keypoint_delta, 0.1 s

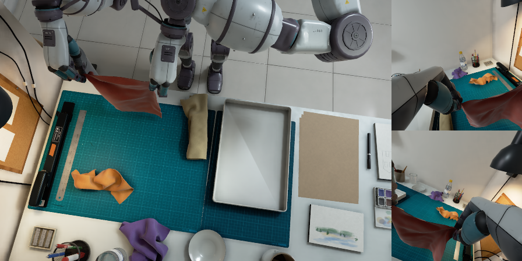R -328 766 402, 17 98 -9, -19 -6 -98, 0, tips 19 51 153, 25 68 155, 9 56 78. L -110 766 367, -25 97 -6, -3 5 100, 0, tips 19 -49 154, 30 -61 154, 6 -60 153. Base. Camera 1038, 1 96 29, 100 -1 0

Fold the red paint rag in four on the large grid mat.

R493506500500499510500501510t504513496i502487496m500500500 L495506500500499507500501507t504484494i499509496m500501499 B500500500
